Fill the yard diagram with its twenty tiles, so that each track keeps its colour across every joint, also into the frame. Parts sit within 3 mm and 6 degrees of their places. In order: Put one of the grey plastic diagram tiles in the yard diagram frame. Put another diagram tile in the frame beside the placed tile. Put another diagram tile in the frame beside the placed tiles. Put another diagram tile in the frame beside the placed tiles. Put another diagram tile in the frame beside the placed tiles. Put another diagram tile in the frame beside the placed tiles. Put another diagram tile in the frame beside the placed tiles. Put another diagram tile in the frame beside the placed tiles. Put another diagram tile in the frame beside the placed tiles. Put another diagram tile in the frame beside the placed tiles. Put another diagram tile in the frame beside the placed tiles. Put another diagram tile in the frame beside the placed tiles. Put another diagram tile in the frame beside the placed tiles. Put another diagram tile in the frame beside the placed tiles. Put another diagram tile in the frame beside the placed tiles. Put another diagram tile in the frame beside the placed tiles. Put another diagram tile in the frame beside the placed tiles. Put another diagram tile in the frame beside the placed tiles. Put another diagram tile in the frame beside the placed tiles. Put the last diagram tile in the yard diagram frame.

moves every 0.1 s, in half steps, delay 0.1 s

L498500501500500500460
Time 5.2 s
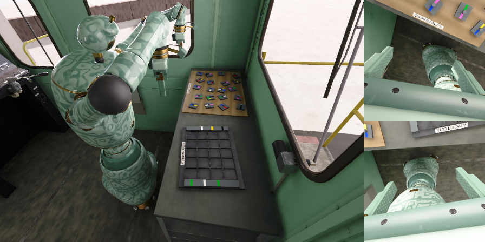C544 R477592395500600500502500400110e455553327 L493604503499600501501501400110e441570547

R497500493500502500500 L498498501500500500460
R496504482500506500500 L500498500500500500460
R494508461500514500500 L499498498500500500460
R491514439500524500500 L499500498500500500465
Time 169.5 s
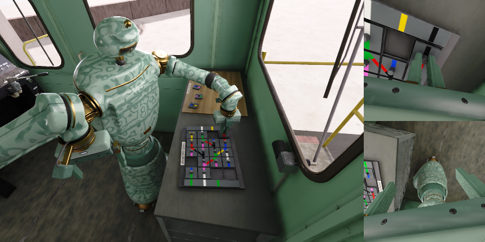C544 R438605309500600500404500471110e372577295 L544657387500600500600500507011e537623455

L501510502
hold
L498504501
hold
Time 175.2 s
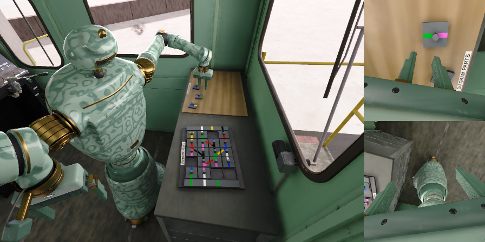C544 R431605283500600501407500464110e366577267 L524652478500600501408500540030e466583519

B501480507
hold
hold
hold
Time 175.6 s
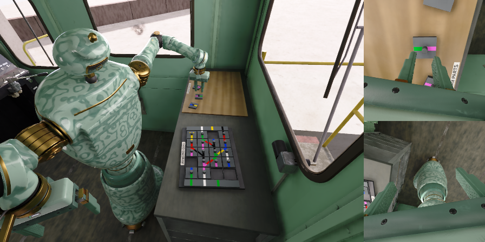C544 R429605278500600501407500463110e365577258 L519651474501600501408500538030e459583512

hold
hold
L497508493
L495518489
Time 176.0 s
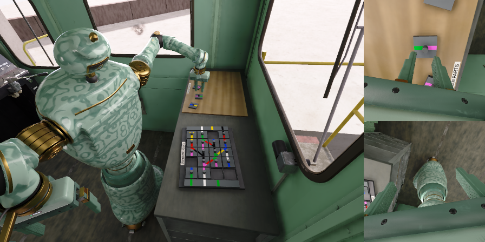C544 R430605278500600500407500463110e365577258 L519652474500600501408500538030e460583512

L496526491
L496528495
L497526499
L499520498
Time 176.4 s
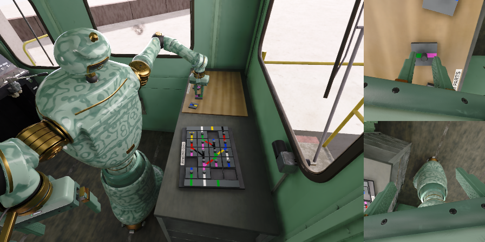C544 R430605278500600500407500463110e365577258 L519657472500600500408500538030e461584512

L500510500
hold
hold
L498498501500500500470
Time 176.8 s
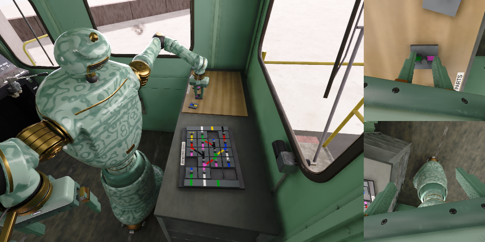C544 R430605278500600500407500463110e365577258 L519659472500600500408500538030e462585512

hold
hold
L500500500
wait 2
L500488500
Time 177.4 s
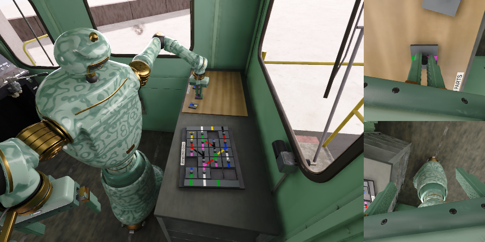C544 R430605278500600500407500463110e365577258 L519659472500600500408500538011e462585512

L498472496
L500456476500504500500
L502448449500512500500
L505460417500520500500
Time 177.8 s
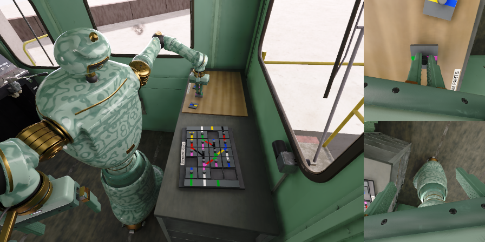C544 R430605278500600500407500463110e365577258 L519653469501600501408500540011e462584512

L507478396500528500500
L507492388500534500500
L507496386498534501500
L507498386498534501500
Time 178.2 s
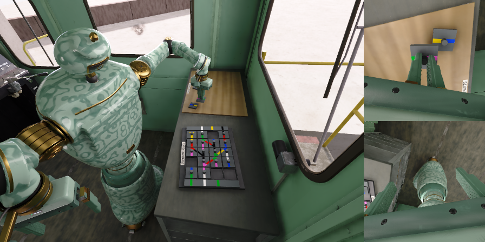C544 R430605278500600500407500463110e365577258 L520648447501600501419500559011e476591507

L507500386498534501500e594568430
L507500386500534500500e590558417
L507498386500534500500e583548407
L505500387500534500500e575536402
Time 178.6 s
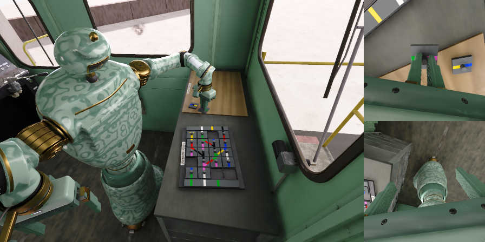C544 R430605278500600500407500463110e365577258 L522648422500600501436500577011e497605492

L507500386499534498500e564528398
L507498386497534499500e555522393
L505498387498534501500e546520390
L505498387500534500500
